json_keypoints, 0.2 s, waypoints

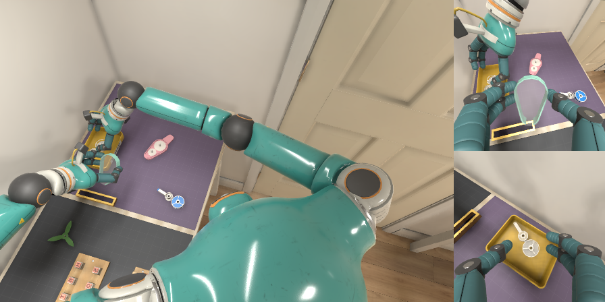R 576 249 76, 14 59 -80, 99 -7 13, 54, tips 0 -36 145, 12 35 146, -12 35 147. L 429 234 158, 42 -54 -73, -79 -61 0, 44, tips 0 34 145, 12 -27 146, -12 -27 146. Base. Camera 1 140 917, 40 -26 -88, -42 -91 7
{"right": {"points": [558.4, 179.0, 171.7, 539.1, 252.0, 71.4, 612.3, 246.5, 80.7], "thumb": [0.0, -36.2, 145.3], "index": [11.5, 34.8, 146.4], "middle": [-11.5, 35.0, 146.9]}, "left": {"points": [379.2, 299.5, 245.2, 403.8, 214.6, 158.0, 454.6, 253.7, 157.8], "thumb": [0.0, 34.3, 145.0], "index": [11.5, -26.9, 146.3], "middle": [-11.5, -26.9, 146.4]}, "base": [0.0, 0.0, 0.000]}

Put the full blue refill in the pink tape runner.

{"right": {"points": [533.0, 165.3, 187.8, 504.0, 240.1, 85.8, 601.5, 229.3, 98.1], "thumb": [0.0, -47.9, 145.2], "index": [11.5, 47.4, 146.3], "middle": [-11.5, 46.9, 146.8]}, "left": {"points": [379.1, 299.0, 245.9, 409.6, 218.6, 158.6, 448.7, 248.7, 158.5], "thumb": [0.0, -1.7, 130.9], "index": [11.5, 4.0, 134.4], "middle": [-11.5, 5.0, 133.4]}, "base": [0.1, -0.1, 0.000]}
